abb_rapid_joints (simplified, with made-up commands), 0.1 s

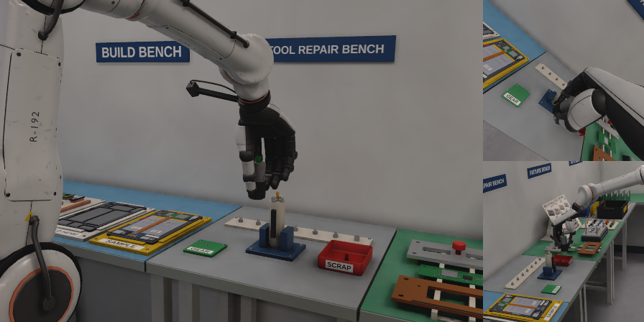R joints 14 2 106 4 43 -36, 632 -82 190, 0 0 -100, 100 3 0, 28, tips 21 40 176, 30 89 178, 5 90 179, -17 83 173, -39 86 155. Torso joints 397. Camera -304 -425 422, 91 37 -18, 37 -93 1
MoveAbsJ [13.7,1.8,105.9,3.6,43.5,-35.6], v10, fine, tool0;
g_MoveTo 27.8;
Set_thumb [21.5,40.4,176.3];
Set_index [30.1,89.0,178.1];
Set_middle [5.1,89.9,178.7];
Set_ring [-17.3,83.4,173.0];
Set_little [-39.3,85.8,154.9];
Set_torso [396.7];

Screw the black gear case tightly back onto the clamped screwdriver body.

MoveAbsJ [16.4,10.2,95.0,12.2,52.2,-57.6], v500, fine, tool0;
g_MoveTo 12.9;
Set_thumb [22.6,61.3,170.7];
Set_index [29.2,76.4,174.8];
Set_middle [6.4,81.3,175.6];
Set_little [-39.2,85.8,155.0];
